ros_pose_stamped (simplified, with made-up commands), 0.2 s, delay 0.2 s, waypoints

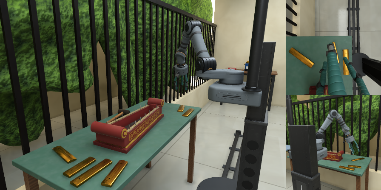R 470 -265 197, 8 -38 -92, -74 -64 20, 77. Base. Camera -100 1303 526, 50 -83 -24, -86 -52 -1
pose: {position: {x: 0.4695, y: -0.2652, z: 0.1968}, orientation: {x: 0.899, y: -0.391, z: 0.116, w: 0.161}}
gripper: {position: 0.0765}
base: {forward: 0.0000, left: 0.0000, turn_left: 0.000}

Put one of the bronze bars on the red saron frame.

pose: {position: {x: 0.4695, y: -0.2652, z: 0.1568}, orientation: {x: 0.898, y: -0.393, z: 0.117, w: 0.161}}
